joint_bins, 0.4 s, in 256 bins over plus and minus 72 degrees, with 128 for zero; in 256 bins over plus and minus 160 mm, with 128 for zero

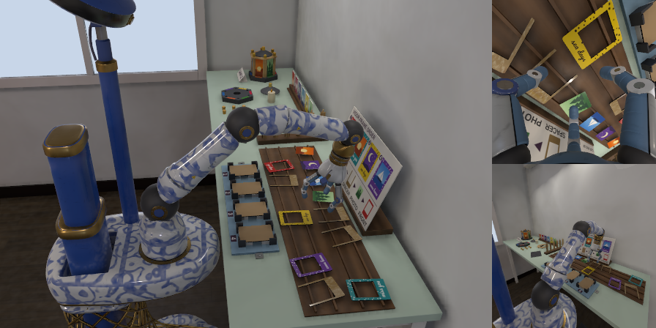R joints -1 40 6 67 3 87 -108, 572 80 71, -25 8 -97, -38 91 17, 88, tips 0 -52 146, 45 26 147, -45 26 146. Torso joints 440. Base. Camera 208 -1028 895, 9 85 -52, 99 -11 0

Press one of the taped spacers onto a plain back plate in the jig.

127 145 128 102 121 144 118 159 128 128 128 128 128 128 128 128 128 128 128 128 128
